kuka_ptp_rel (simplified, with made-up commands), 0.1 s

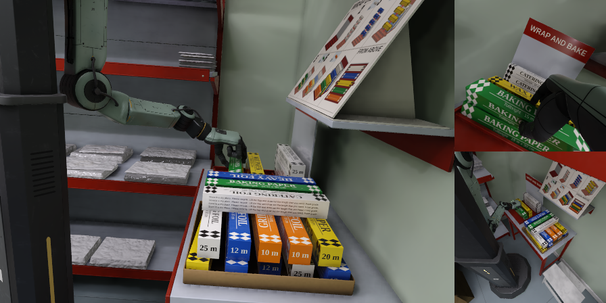R joints 3 -10 90 -55 -40 82, 551 -124 881, 40 -15 -90, 57 -73 37, 26, tips 21 24 148, 20 84 150, 8 54 76, -14 52 67. Torso joints 827. Base. Camera -382 -790 1210, 77 59 -25, 62 -78 7

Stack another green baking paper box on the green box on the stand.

GRIP(26.3)
SET_thumb({thumb_x 0.0, thumb_y -2.5, thumb_z 0.5})
SET_index({index_x 0.0, index_y 2.6, index_z 0.5})
